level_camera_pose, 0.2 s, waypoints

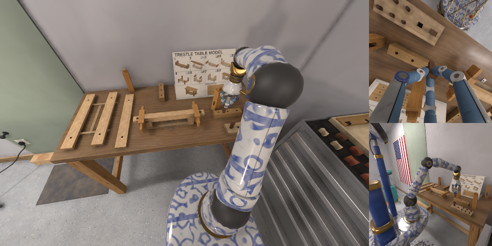R 228 500 541, -2 100 0, -99 -2 -13, 9, tips 0 -12 147, 11 6 147, -12 6 148. Base. Camera 643, 0 77 63, 100 0 0
R557625385498600500401498487009t500500500i500500500m500500500 B500500500

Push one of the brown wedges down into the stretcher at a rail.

R550624386497600500401497487000t500504498i488496494m512497494
